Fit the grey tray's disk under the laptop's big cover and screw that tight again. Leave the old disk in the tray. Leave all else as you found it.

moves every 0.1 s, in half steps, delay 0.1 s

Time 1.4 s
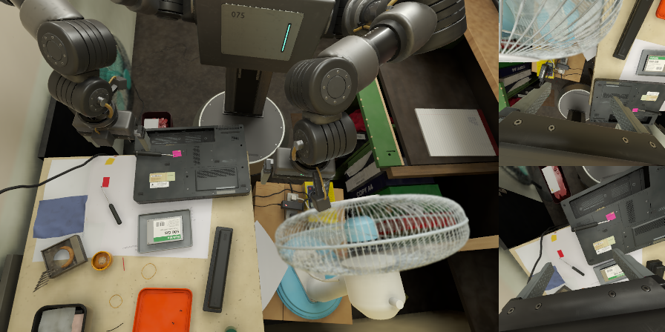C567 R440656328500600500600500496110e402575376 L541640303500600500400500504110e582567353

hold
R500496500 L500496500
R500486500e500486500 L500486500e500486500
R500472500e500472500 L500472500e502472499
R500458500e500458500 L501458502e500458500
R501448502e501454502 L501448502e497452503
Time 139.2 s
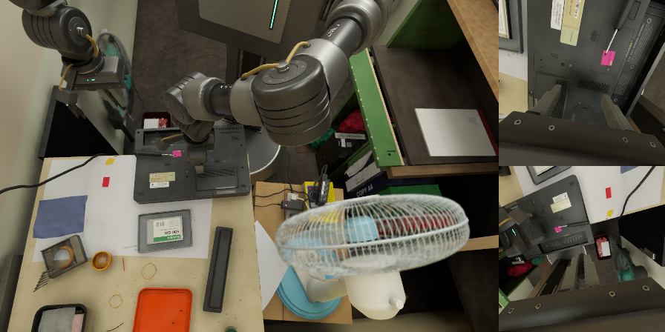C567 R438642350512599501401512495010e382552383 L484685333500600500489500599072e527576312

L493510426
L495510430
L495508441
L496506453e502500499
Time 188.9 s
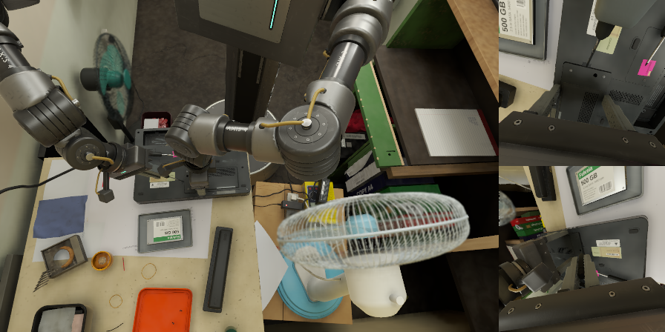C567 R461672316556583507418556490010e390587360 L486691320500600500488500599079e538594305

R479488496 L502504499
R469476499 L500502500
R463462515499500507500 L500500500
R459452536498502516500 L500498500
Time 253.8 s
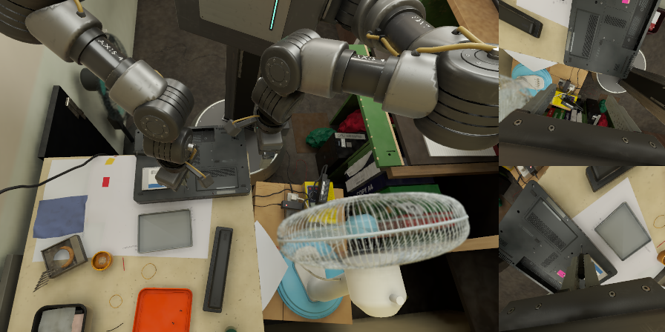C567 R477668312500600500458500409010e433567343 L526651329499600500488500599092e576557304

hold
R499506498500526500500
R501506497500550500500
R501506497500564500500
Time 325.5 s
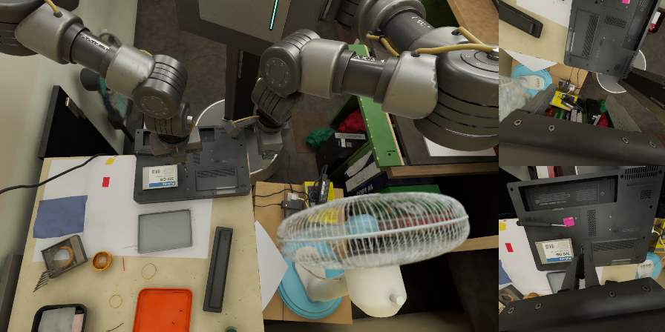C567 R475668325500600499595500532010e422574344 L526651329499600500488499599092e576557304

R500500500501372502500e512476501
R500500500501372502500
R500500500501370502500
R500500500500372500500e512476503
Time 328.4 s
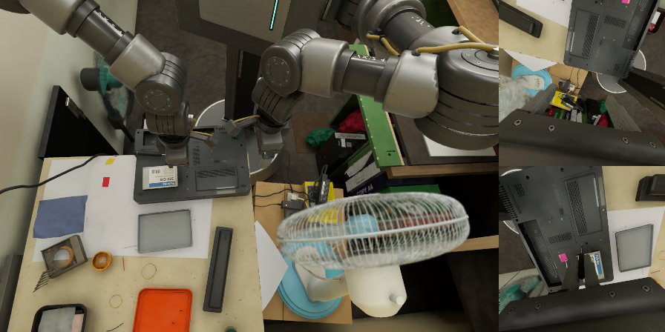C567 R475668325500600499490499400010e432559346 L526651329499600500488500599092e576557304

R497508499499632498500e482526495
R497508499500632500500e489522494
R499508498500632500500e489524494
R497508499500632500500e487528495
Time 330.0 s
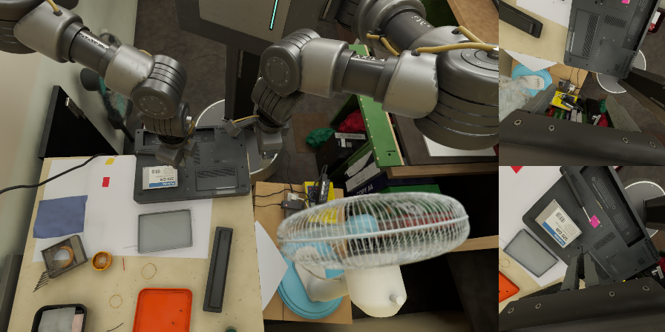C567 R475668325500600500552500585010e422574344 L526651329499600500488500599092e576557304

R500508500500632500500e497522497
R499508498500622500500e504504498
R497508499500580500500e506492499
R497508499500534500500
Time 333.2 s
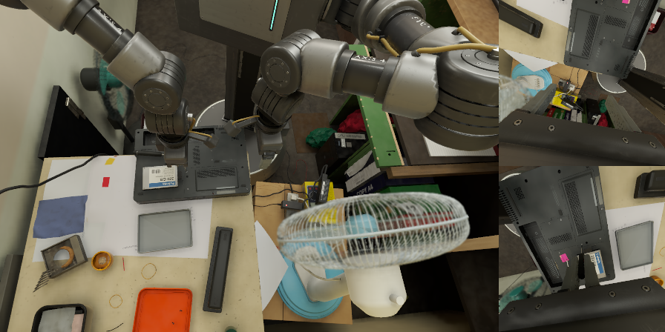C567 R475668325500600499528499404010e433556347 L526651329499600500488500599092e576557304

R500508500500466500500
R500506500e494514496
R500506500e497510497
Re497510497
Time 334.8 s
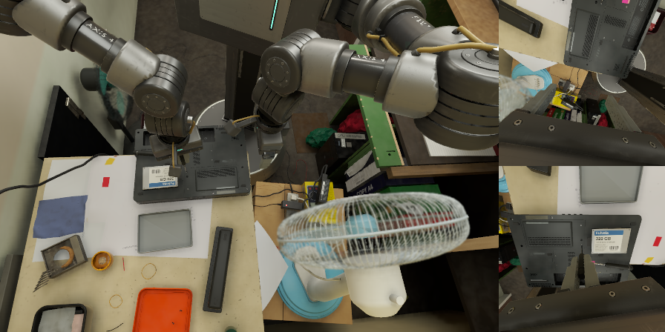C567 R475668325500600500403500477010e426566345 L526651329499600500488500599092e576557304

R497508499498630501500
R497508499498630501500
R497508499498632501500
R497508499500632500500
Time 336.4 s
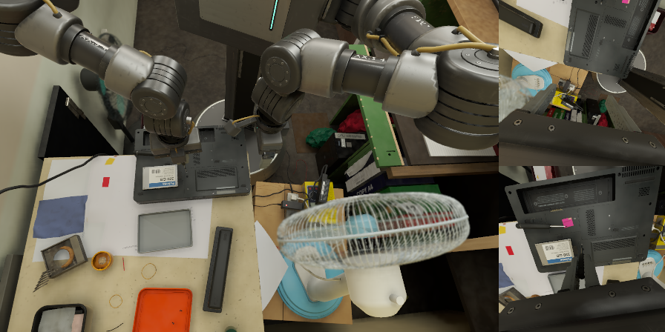C567 R475668325500600500598500521010e422576344 L526651329499600500488500599092e576557304

hold
R499500498
R499496498500492500500
R500494500500452500500
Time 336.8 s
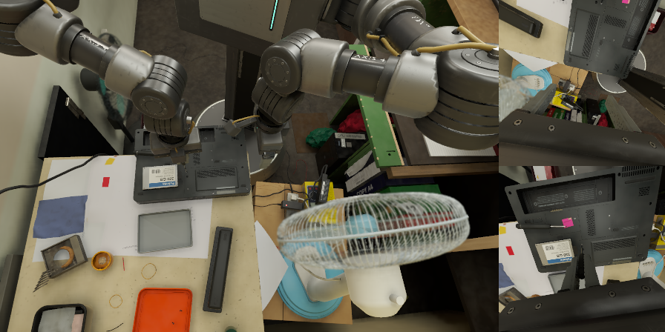C567 R475668325500600500598500521010e422576344 L526651329499600500488500599092e576557304

R501496502498406501500
R502498504499378503500e513474501
R501500502501370502500
R500498500501370502500
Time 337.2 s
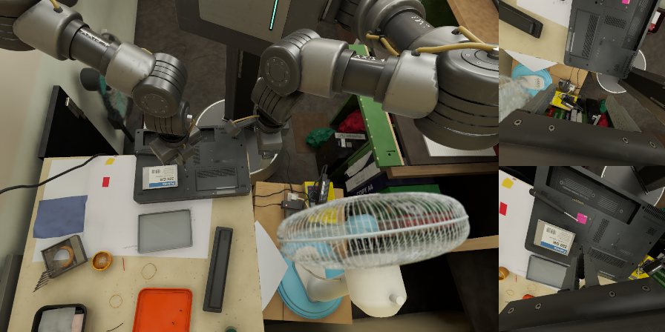C567 R475667326499600499556501583010e423571344 L526651329499600500488500599092e576557304

R499500498500370500500
R499500498500372500500e512474503
R500500500500370500500
R501498502501370502500
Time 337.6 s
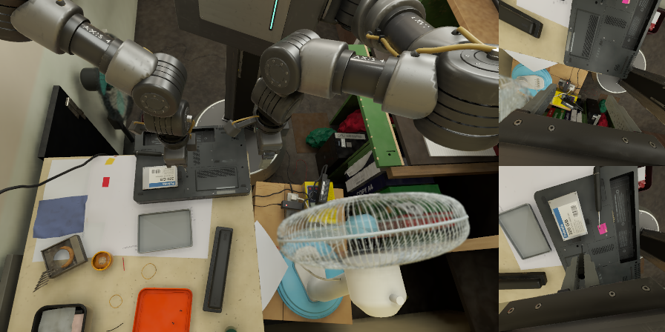C567 R475667325500600499470501595010e425567345 L525651329499600500488500599092e576557304

R500500500500370500500
R500500500500372500500e512478503
R500500500500372500500
R500498500500370500500
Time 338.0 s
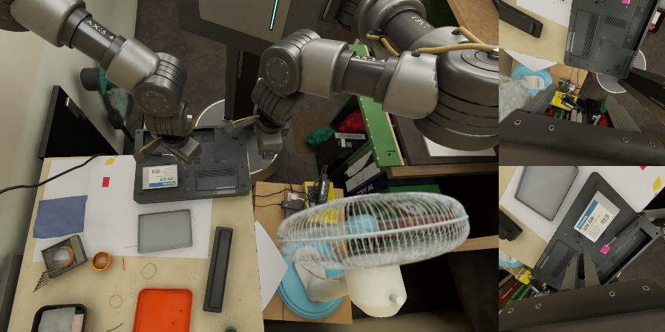C567 R475667325500600499411500546010e427564345 L525651329499600500488500599092e576557304

R500500500500372500500e515480504
R500500500500372500500
R500500500500372500500
R500498500500370500500e520478504
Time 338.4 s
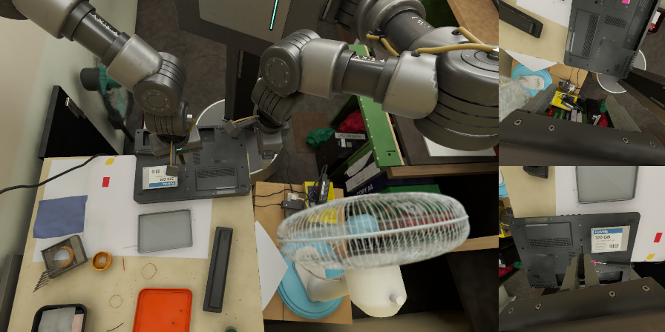C567 R475667325500600500414500449010e431559346 L526651329499600500488500599092e576557304

R501500502500372500500
R503498501500372500500e510488502
R501500502500370500500
R498502501501372502500e502502499
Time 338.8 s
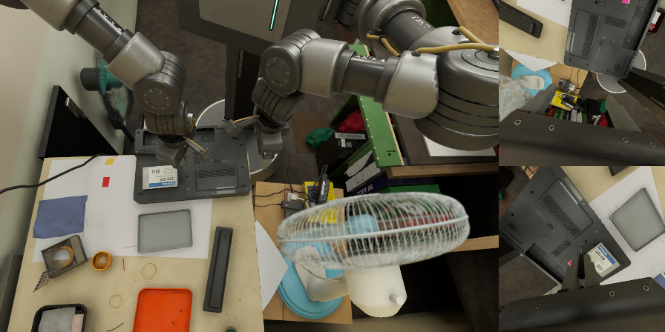C567 R475667325500600500475500403010e433556347 L526651329499600500488500599092e576557304

R498504501501380502500e497510497
R500506500500422500500
R500508500500466500500
hold
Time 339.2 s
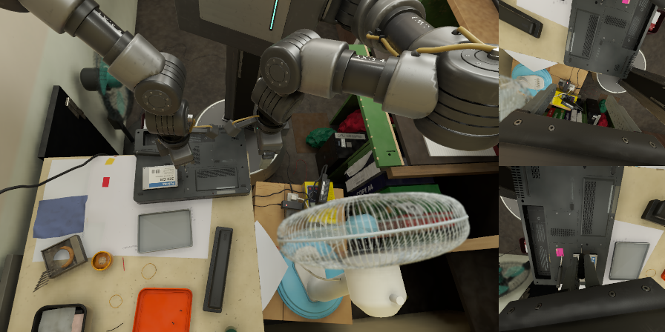C567 R475668325500600500541500409010e433557346 L526651329499600500488500599092e576557304

R500508500
hold
hold
R500508500500550500500
R500508500499600498500
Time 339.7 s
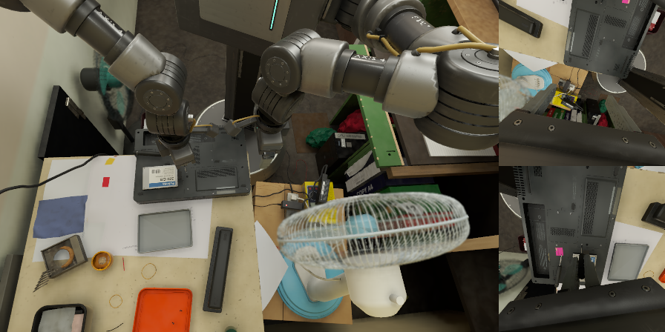C567 R475668325500600500541500409010e433557346 L526651329499600500488500599092e576557304

R499508498499628498500
R499508498499632498500e484526494
R499508498499632498500
R499508498500630500500
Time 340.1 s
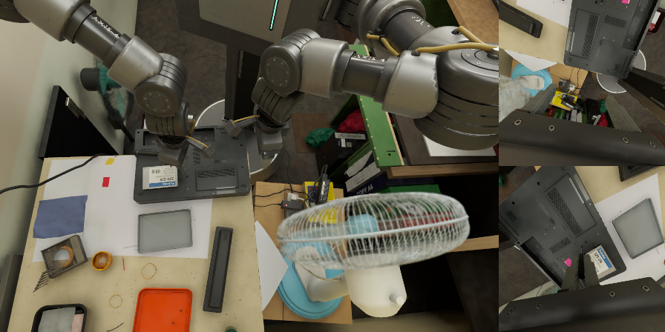C567 R475668325500600500458499409010e429562345 L525651329499600500488500599092e576557304

R497508499500632500500
R497508499499630498500e483526497
R497508499499630498500e486524498
R497508499500630500500
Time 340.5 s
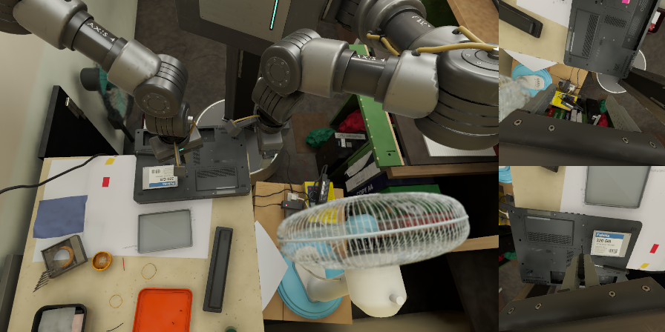C567 R475668325500600499403500477010e426566345 L526651329499600500488500599092e576557304

R497508499500630500500
R497508499500632500500
R497508499500632500500e489528496
R497508499500630500500e492522497
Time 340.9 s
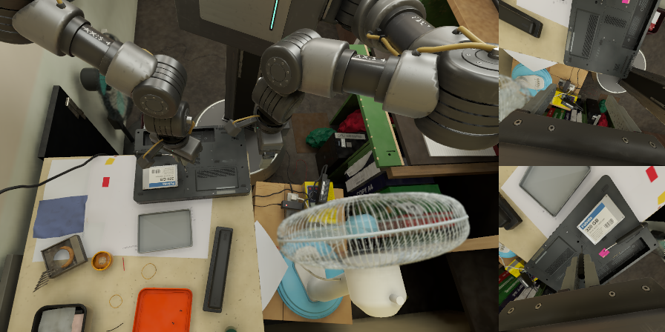C567 R475668325500600500415500552010e424571344 L526651329499600500488500599092e576557304

R497508499500630500500e497522497
R498508501498630501500
R500508500498632501500e501510497
R497508499500630500500e504502498
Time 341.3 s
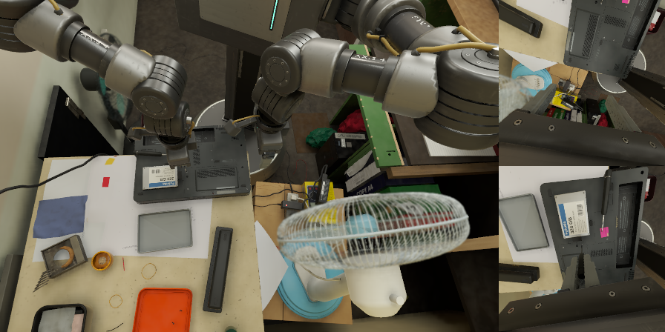C567 R475668325500600500488500599010e422574344 L526651329499600500488500599092e576557304

R499508498500628500500e499508498
R497508499500632500500e497508499
R497508499500632500500e502502499
R497508499500622500500e497506499
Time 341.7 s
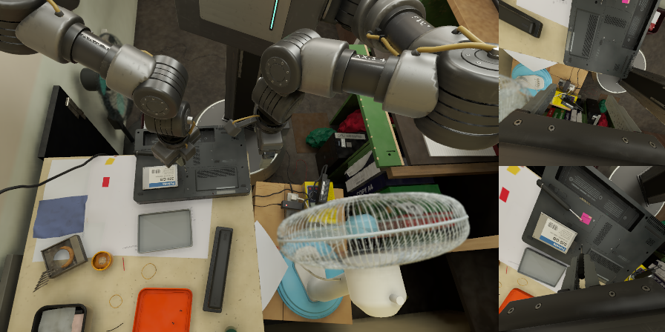C567 R475668325500600500578500563010e422574344 L526651329499600500488500599092e576557304

R499508498498580501500e499510498
R497508499498534501500
R497508499
hold
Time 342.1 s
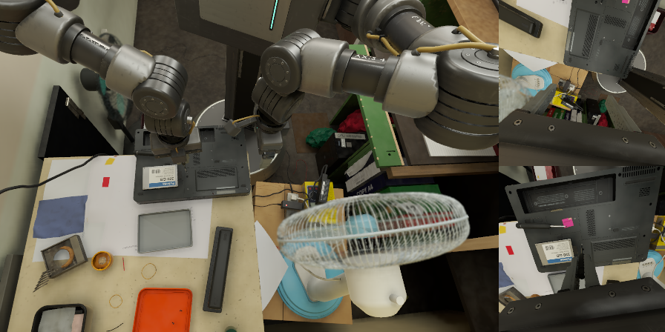C567 R475668325500600500598500521010e422575344 L526651329499600500488500599092e576557304

hold
R499500498
R499496498500492500500
R500494500501450502500
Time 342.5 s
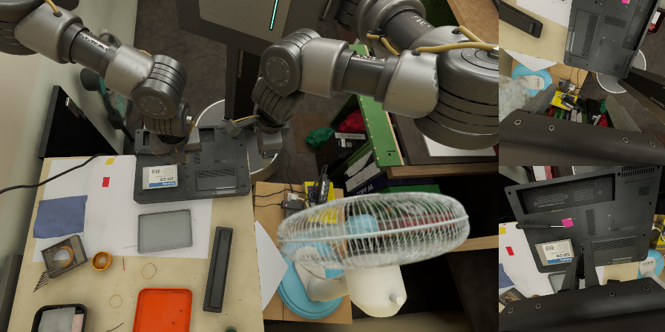C567 R475668325500600500598500521010e422575344 L526651329499600500488500599092e576557304

R500494500501404502500
R501498502498378501500e512476501
R500500500500374500500
R500500500500372500500
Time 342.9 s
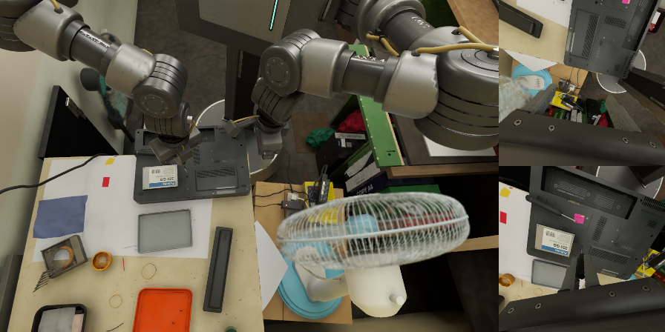C567 R475667325500600499565501576010e423571344 L526651329499600500488500599092e576557304

R500500500500370500500e512478503
R500498500500372500500
R500498500501370502500
R500500500501372502500e514478502
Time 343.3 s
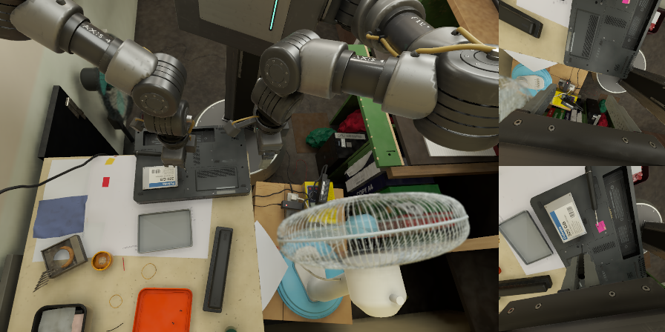C567 R475667325500600500480500598010e426566345 L526651329499600500488500599092e576557304

R500500500500372500500
R500500500500370500500
R500500500500370500500e517476503
R500500500500372500500
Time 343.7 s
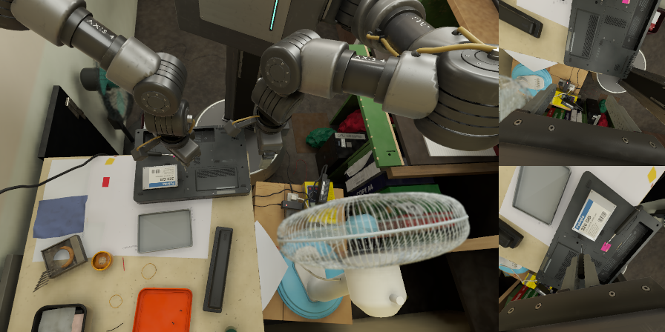C567 R475667325500600500411500546010e429562346 L526651329499600500488500599092e576557304

R502498499500372500500
R501500502500370500500
R500500500500370500500e520476504
R500500500500372500500
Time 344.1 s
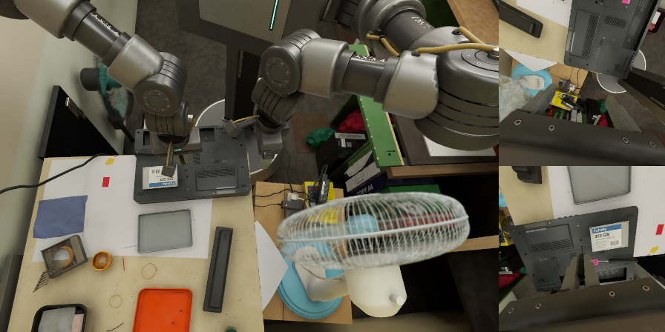C567 R475667325500600499409500459010e432558346 L526651329499600500488500599092e576557304

R500498500500372500500e512486503
R501498502500370500500e503498501
R498500501501372502500
R500502500501372502500e499504498
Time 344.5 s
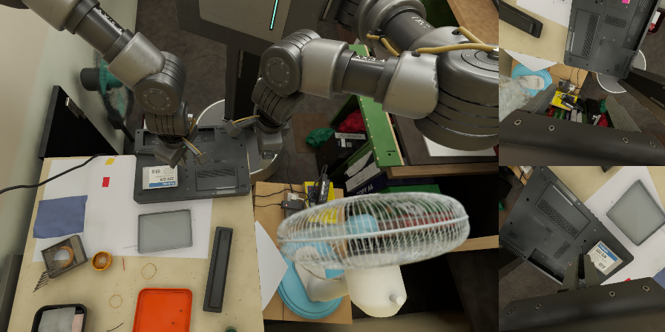C567 R475667325500600499475499403010e434556347 L526651329499600500488500599092e576557304

R500504500500380500500
R501506502500422500500
R498508501500468500500
hold
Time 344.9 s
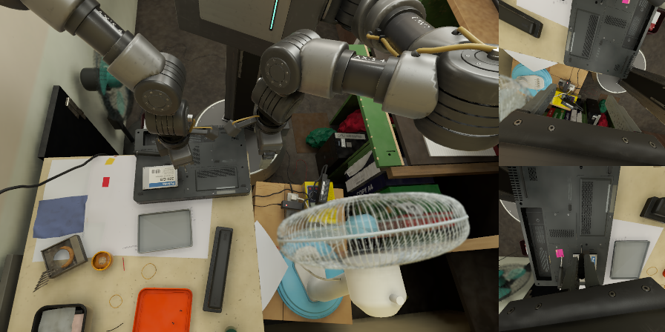C567 R475668325500600499539499408010e434556347 L526651329499600500488500599092e576557304

hold
R500506500
hold
hold
R500506500500544500500
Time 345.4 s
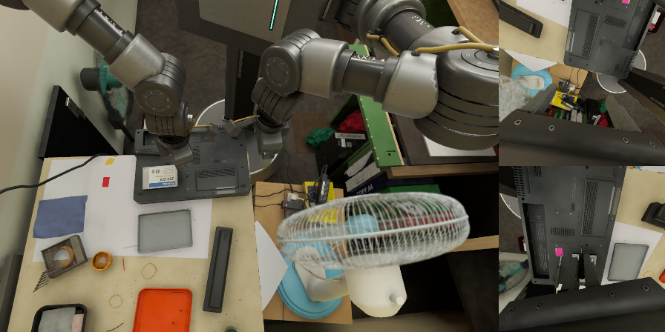C567 R475668325500600499542499409010e434556347 L526651329499600500488500599092e576557304

R499506498500588500500
R497508499500614500500
R497508499499616498500
R497508499499616498500e485522496
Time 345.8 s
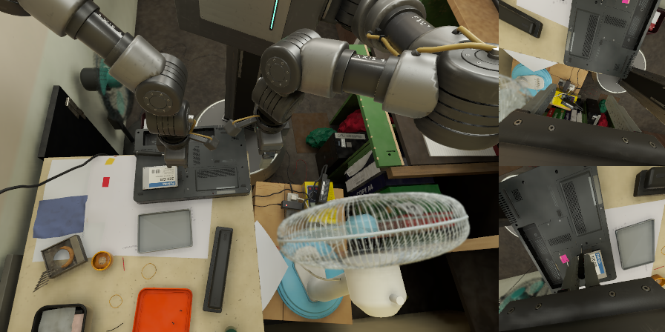C567 R475668325500600500486500401010e430560346 L526651329499600500488500599092e576557304

R497508499500616500500
R499508498500618500500
R497508499500616500500
R497508499500616500500
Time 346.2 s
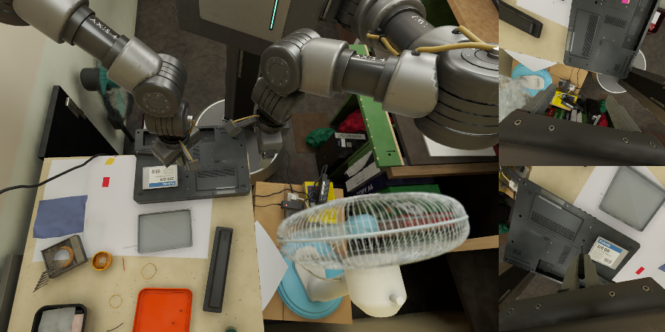C567 R475668325500600500419500441010e428564345 L526651329499600500488500599092e576557304

R497508499500616500500e489522496
R497508499498616501500
R497508499498618501500
R497508499500616500500
